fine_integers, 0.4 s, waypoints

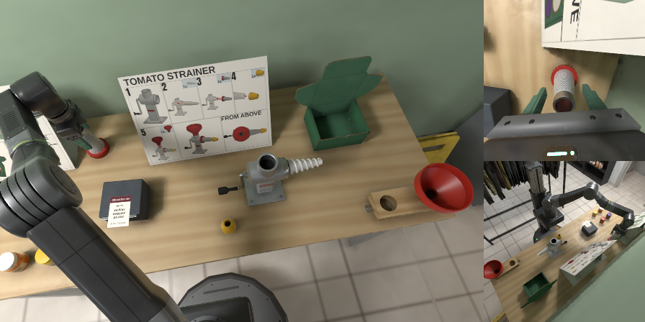R 713 309 92, 0 0 -100, 98 18 0, 71. Base. Camera 184 -136 844, 42 -4 -90, -16 -99 -3
71298,30895,9173,20157,24092,1,7084,0,0,0

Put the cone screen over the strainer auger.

71328,30922,9266,20159,24093,-29,3084,-5,1,6
